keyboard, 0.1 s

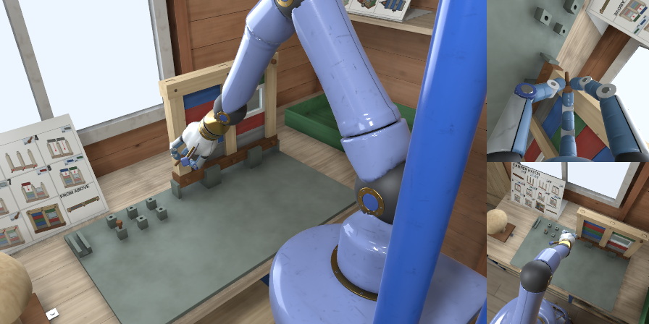R -178 551 928, -55 72 42, -45 -68 58, 9, tips 0 -13 146, 11 6 146, -11 6 146. Base. Camera 1519, -2 53 85, 100 3 0

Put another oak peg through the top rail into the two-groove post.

> d16 r12 w10 i3 e1 j2 x9
